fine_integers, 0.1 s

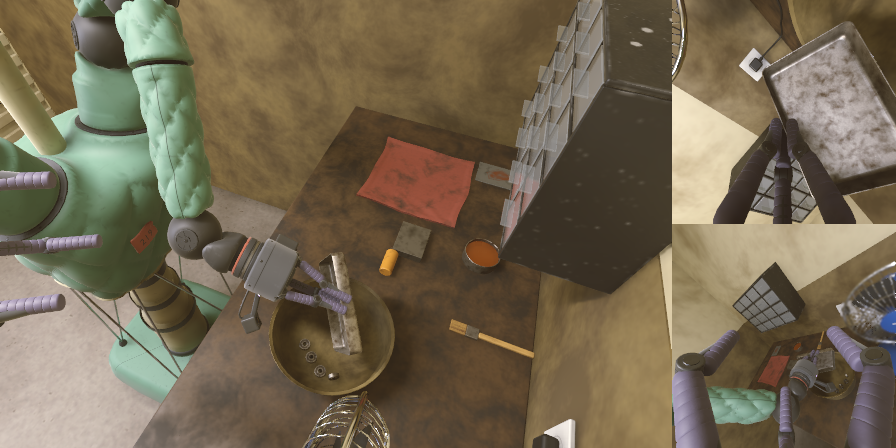R 438 -253 477, 83 55 -7, 54 -83 -12, 102. L 636 -85 212, 94 9 -34, -35 29 -89, 7. Camera 727 -358 767, -22 58 -78, 92 38 2
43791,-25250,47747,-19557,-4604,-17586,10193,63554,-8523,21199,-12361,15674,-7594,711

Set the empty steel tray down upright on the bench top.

43780,-25265,47752,-19565,-4612,-17600,10197,65306,-6523,22935,-14214,16424,-8605,0
